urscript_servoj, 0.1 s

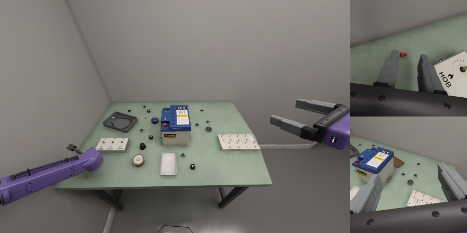R joints 146 113 79 140 78 71 -23, 416 -314 447, 87 39 -31, 47 -84 26, 94. L joints 103 85 45 118 -11 95 89, 454 537 62, 41 72 -56, 87 -49 0, 34. Torso joints 792. Base. Camera 133 5 665, 75 4 -66, 6 -100 0
servoj([2.5410, 1.9682, 1.3854, 2.4482, 1.3531, 1.2439, -0.4050]) # right
rq_move(0) # right
servoj([1.8003, 1.4906, 0.7807, 2.0540, -0.1853, 1.6513, 1.5515]) # left
rq_move(163) # left
set_torso([0.792])
set_base([0.000, 0.000, 0.0000])

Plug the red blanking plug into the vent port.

servoj([2.5404, 1.9677, 1.3851, 2.4476, 1.3521, 1.2440, -0.4049]) # right
servoj([1.8104, 1.5484, 0.7849, 2.0106, -0.1531, 1.5279, 1.5281]) # left
set_base([0.000, 0.000, 0.0003])
